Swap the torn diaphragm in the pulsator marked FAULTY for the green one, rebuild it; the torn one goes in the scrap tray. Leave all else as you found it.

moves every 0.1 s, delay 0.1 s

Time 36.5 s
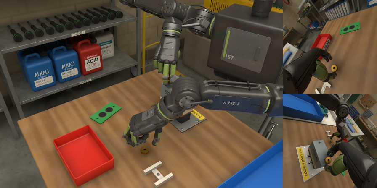C537 R522622439500600499473499404045t514516624i525577625m506576626r490541559l478541554e488577529 L498643388501600500600499491046t515484624i524423625m506423626r490460566l479461560e597601383

Rt501501500i499499500l500500503
R501501501500503500500t501502500r500500502l500500502
R501501501501519499500r500500502e505485488
R502501500501537499500r500500502
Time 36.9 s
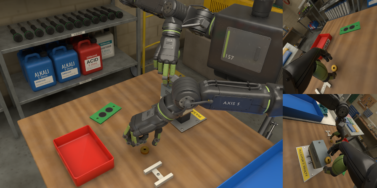C537 R521622439501600499468500405046t515516624i524577625m506578626r490541564l478540558e488575527 L498644388501600500600499491046t515484624i524423625m506423626r490460566l479461560e597601383

R502500499501545500500l501500501
R502500500501547500500r500499501
R501500500500547500500e520472456
R501501500500547500500l500499501
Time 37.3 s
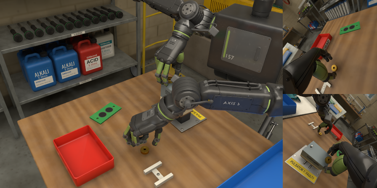C537 R522622439501600500416501446046t515516624i524577625m506578626r490540566l479540559e495563509 L498644388501600500600499491046t515484624i524423625m506423626r490460566l479461560e597600383

R501501500501547500500e524478460
R501501500501543500500e528476468
R501500500500527500500
hold
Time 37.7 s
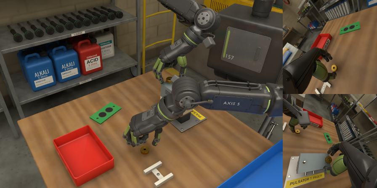C537 R522622439500600500400500508046t515516624i524577625m506578626r490540566l478539560e504554496 L498644388501600500600499491046t515484624i524423625m506423626r490460566l479461560e597601383

R500501501500501500500
R501501501
Rt500505500i500496500m500495500
hold
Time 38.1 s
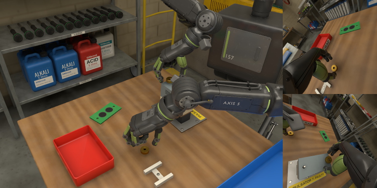C537 R522622439501600500401501511046t515516624i524577625m506578626r490540566l478539560e504554496 L498643388501600500600499491046t515484624i524423625m506423626r490460566l479461560e597601383

Ri500495500m501495500
R500501500t500504500i500496500m501494500
Rt500504500i500496500m500495500
R501501501t500504500i500496500m500494500
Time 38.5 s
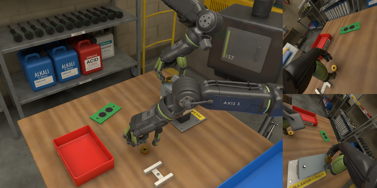C537 R522622439501600500401501511034t515522624i524571625m507570626r490540566l478539560e504554496 L498643388501600500600499491046t515484624i524423625m506423626r490460566l479461560e597601383

Rt500504500i500496500m500494500
Rt500504500i500496500m500494500
Rt500504500i500496500m500494500
Rt500504500i500496500m500500499
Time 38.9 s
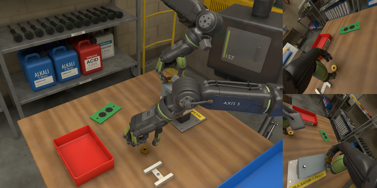C537 R522622439501600500401501511024t515526624i524566625m507565626r490540566l478539560e504554496 L498643388501600500600499491046t515484624i524423625m506423626r490460566l479461560e597601383

Rt500505500i500496500
Rt500505500i500496500
Rt500505499i499498500m500495499
Rt501516495i498493498m499489497r500501498l501501498
Rt503526489i498487495m499484494r500500497
Rt503529488i498485494m499484493l501500497
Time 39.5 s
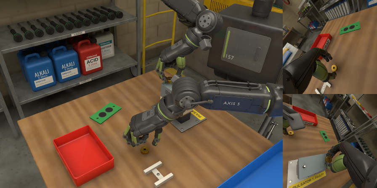C537 R522622439501600500401501511016t516532624i524562625m506563625r490540563l479539557e504554496 L498644388501600500600499491046t515484624i524423625m506423626r490460566l479461560e597601383

Rt502529487i498484494m499483492r500500497l501500497
Rt502529488m499483493r500500497
Rr500500497l500500498
Rr500500497l500500498
hold
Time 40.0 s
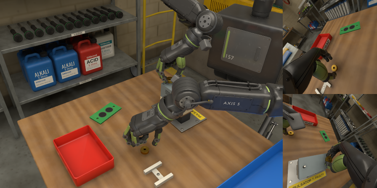C537 R522622439500600500401501511016t516532624i524562625m505563626r490540560l479539554e504554496 L498644388501600500600499491046t515484624i524423625m506423626r490460566l479461560e597601383

Rr500501497l500501498
hold
hold
Rt501529488r500501499l500501499
hold
hold
Rr499501499l500501499
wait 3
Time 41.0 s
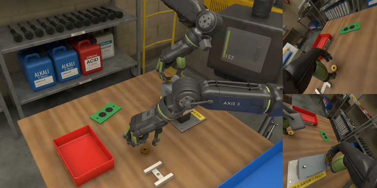C537 R522622439501600500401501511016t516532624i524562625m505563626r490542556l478542551e504554496 L498644388501600500600499491046t515484624i524423625m506423626r490460566l479461560e597601383

hold
R501500501500499500500
R501500501500492500500
R501500501500483500500
R501500501499477500500e491503518
R501500501499473500500
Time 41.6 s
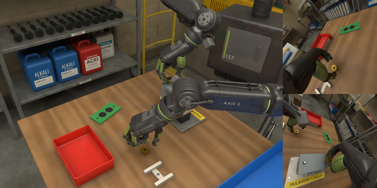C537 R522622439501600500401501489015t516532624i524562625m505563626r490542556l478542551e502556501 L498643388501600500600499491046t515484624i524423625m506423626r490460566l479461560e597600383

R501500501500471501500
R500500500500471501500t500529488r500501499
R500500500499471500500
R500500501499471500500
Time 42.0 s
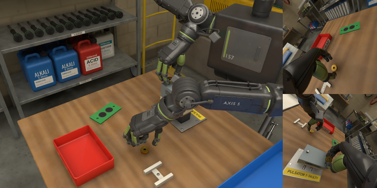C537 R522622439500600500415500447015t515531624i524561625m505563626r490543556l478542551e495561511 L498643388501600500600499491046t515484624i524423625m506423626r490460566l479461560e597600383

R500500501500472500500e489516528
R500500500500472500500
R500499500499471500500
R499499500499472500500
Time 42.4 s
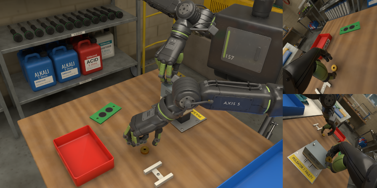C537 R522622439501600500445500416015t515531624i524561625m505563626r490543556l478542551e491569523 L498643388501600500600499491046t515484624i524423625m506423626r490460566l479461560e597601383

R499500500499475500500
R499499500499480501500
R499499499499489500500
hold
